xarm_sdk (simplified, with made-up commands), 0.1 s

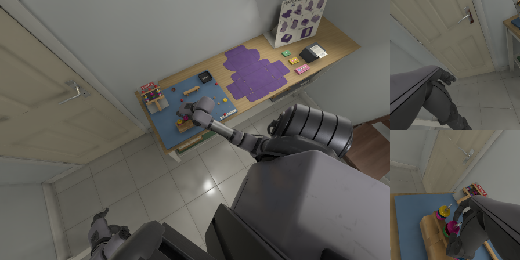R 406 -305 939, 0 0 -100, 99 12 0, 15, tips 16 25 109, 23 66 110, 5 43 69, -12 41 61, -27 39 55. L 390 290 1015, 0 0 -100, -100 0 0, 96, tips 15 12 123, 26 -105 124, 5 -106 125, -16 -106 122, -40 -102 103. Base. Camera 187 -45 1710, 16 -27 -95, -86 -51 0
right.set_servo_cartesian([406.1, -304.7, 938.9, 179.9, -0.1, 96.9])
right.set_gripper_position(133)
right.move_thumb(15.5, 24.5, 108.6)
right.move_index(22.6, 65.6, 110.1)
right.move_middle(5.0, 43.5, 68.7)
right.move_ring(-11.5, 41.1, 60.9)
right.move_little(-27.3, 38.7, 55.2)
left.set_servo_cartesian([390.1, 290.0, 1015.0, 180.0, 0.0, -90.0])
left.set_gripper_position(850)
left.move_thumb(15.0, 12.0, 123.1)
left.move_index(25.9, -105.4, 124.4)
left.move_middle(5.0, -106.2, 125.3)
left.move_ring(-16.1, -106.4, 121.7)
left.move_little(-39.7, -102.0, 103.2)
base.move(0.0, 0.0, 0.0)

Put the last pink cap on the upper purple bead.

right.set_servo_cartesian([406.2, -304.6, 939.0, 179.9, -0.1, 96.9])
right.set_gripper_position(149)
right.move_thumb(15.5, 22.5, 108.6)
right.move_index(22.6, 66.6, 110.1)
right.move_middle(5.0, 43.5, 69.1)
right.move_ring(-11.4, 40.7, 61.6)
right.move_little(-27.0, 38.0, 55.8)
base.move(0.1, 0.0, 0.0)
